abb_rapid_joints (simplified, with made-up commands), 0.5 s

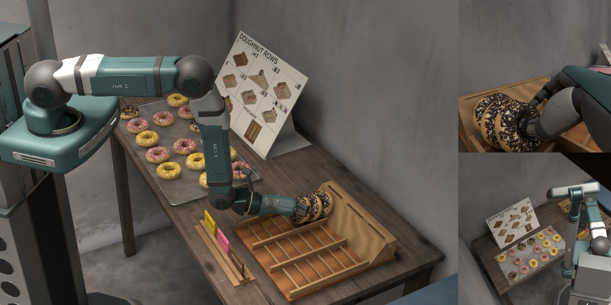R joints -15 78 97 -71 47, 659 199 848, 54 60 -59, 84 -37 39, 12, tips 15 28 124, 15 65 126, 7 45 64. Torso joints 753. Base. Camera 836 -1047 1903, -25 78 -57, 95 31 1
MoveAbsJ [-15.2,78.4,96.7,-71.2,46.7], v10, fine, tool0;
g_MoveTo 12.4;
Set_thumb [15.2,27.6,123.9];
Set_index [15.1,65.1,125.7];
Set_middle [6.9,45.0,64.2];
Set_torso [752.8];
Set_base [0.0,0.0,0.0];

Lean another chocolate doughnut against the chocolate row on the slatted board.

MoveAbsJ [-15.2,79.2,96.1,-71.4,46.7], v20, fine, tool0;
g_MoveTo 0.0;
Set_thumb [16.1,33.6,122.5];
Set_index [15.9,58.8,124.3];
